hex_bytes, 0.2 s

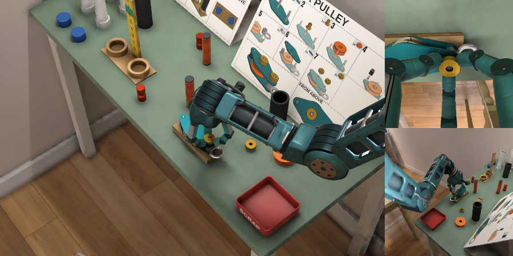R 3 1249 915, 0 100 0, 12 0 -99, 21, tips 0 -18 151, 17 10 151, -16 9 151. Base. Camera 1316, -2 80 60, 100 3 0

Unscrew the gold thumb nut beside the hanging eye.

80880080080180640FF42800800800800800800800800800800800800
